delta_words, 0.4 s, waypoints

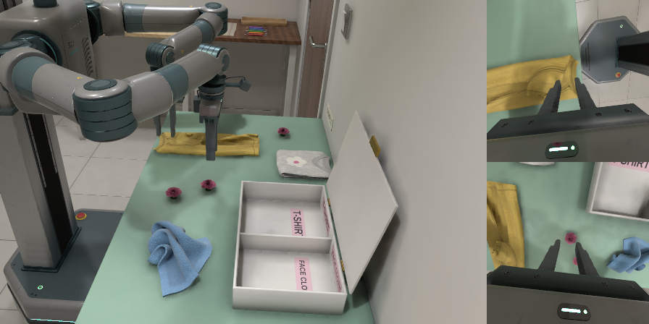R -65 600 993, 0 100 0, -5 0 -100, 39. L -232 675 1233, 0 100 0, -100 0 4, 36. Base. Camera 723, 2 54 84, 100 -4 0

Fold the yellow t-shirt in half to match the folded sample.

R away 1 tipaway 0 L left 1 down 29 away 2 ccw 2 tipright 6
